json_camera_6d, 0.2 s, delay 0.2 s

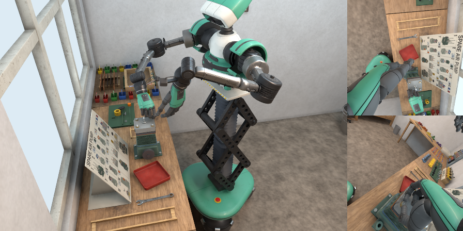R -121 11 1533, 4 82 57, 43 50 -75, 1, tips 18 34 106, 20 58 109, 7 44 69, -10 40 61, -21 40 56. L -53 -62 1178, -62 0 78, -27 -94 -22, 10, tips 69 -88 87, 29 -109 120, 5 -116 127, -18 -110 121, -41 -93 104. Base. Camera 1057, -4 -83 -56
{"right": {"position": [-0.121, 0.011, 1.533], "rotation": [0.903, -0.269, 0.334, 0.427, 0.499, -0.754], "gripper": 0.001, "thumb": [0.018, 0.034, 0.106], "index": [0.020, 0.058, 0.109], "middle": [0.007, 0.044, 0.069], "ring": [-0.010, 0.040, 0.061], "little": [-0.021, 0.040, 0.056]}, "left": {"position": [-0.053, -0.062, 1.178], "rotation": [-0.733, 0.350, -0.583, -0.273, -0.937, -0.218], "gripper": 0.010, "thumb": [0.069, -0.088, 0.087], "index": [0.029, -0.109, 0.120], "middle": [0.005, -0.116, 0.127], "ring": [-0.018, -0.110, 0.121], "little": [-0.041, -0.093, 0.104]}, "base": [0.000, 0.000, 0.000]}

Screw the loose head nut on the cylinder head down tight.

{"right": {"position": [-0.123, 0.010, 1.535], "rotation": [0.966, 0.114, -0.232, -0.256, 0.549, -0.795], "gripper": 0.000, "thumb": [0.019, 0.044, 0.101], "index": [0.021, 0.046, 0.102], "middle": [0.007, 0.044, 0.064], "ring": [-0.010, 0.041, 0.058], "little": [-0.021, 0.041, 0.053]}, "left": {"position": [-0.054, -0.062, 1.178], "rotation": [-0.733, 0.350, -0.584, -0.274, -0.937, -0.218], "gripper": 0.010, "thumb": [0.068, -0.087, 0.087], "index": [0.029, -0.110, 0.120], "middle": [0.005, -0.117, 0.127], "ring": [-0.018, -0.110, 0.121], "little": [-0.041, -0.093, 0.105]}, "base": [0.000, 0.000, 0.000]}
